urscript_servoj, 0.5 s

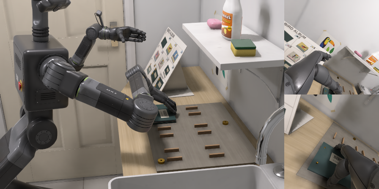R joints 66 38 -71 117 34 -96 91, 485 -130 803, -2 11 -99, 93 -36 -6, 96, tips -2 -2 123, 21 121 114, 4 121 117, -13 122 112, -28 116 94. L joints 40 33 -8 129 59 -59 82, 483 100 1099, 17 -97 -18, -98 -15 -10, 96, tips 15 12 123, 21 -106 124, 4 -106 125, -13 -107 122, -28 -104 102. Torso joints 216. Base. Camera -217 -1505 1560, 38 83 -40, 90 -43 -3
servoj([1.1515, 0.6568, -1.2352, 2.0354, 0.5919, -1.6777, 1.5965]) # right
rq_move(0) # right
set_thumb([-0.002, -0.002, 0.123]) # right
set_index([0.021, 0.121, 0.114]) # right
set_middle([0.004, 0.121, 0.117]) # right
set_ring([-0.013, 0.122, 0.112]) # right
set_little([-0.028, 0.116, 0.094]) # right
servoj([0.6906, 0.5722, -0.1369, 2.2499, 1.0369, -1.0374, 1.4354]) # left
rq_move(0) # left
set_thumb([0.015, 0.012, 0.123]) # left
set_index([0.021, -0.106, 0.124]) # left
set_middle([0.004, -0.106, 0.125]) # left
set_ring([-0.013, -0.107, 0.122]) # left
set_little([-0.028, -0.104, 0.102]) # left
set_torso([0.216])
set_base([0.000, 0.000, 0.0000])

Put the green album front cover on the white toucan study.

servoj([1.1519, 0.6566, -1.2350, 2.0378, 0.5931, -1.6797, 1.5968]) # right
set_thumb([-0.002, -0.005, 0.121]) # right
set_index([0.021, 0.124, 0.112]) # right
set_middle([0.004, 0.125, 0.114]) # right
set_ring([-0.013, 0.125, 0.109]) # right
set_little([-0.028, 0.119, 0.091]) # right
set_base([0.000, 0.000, 0.0001])
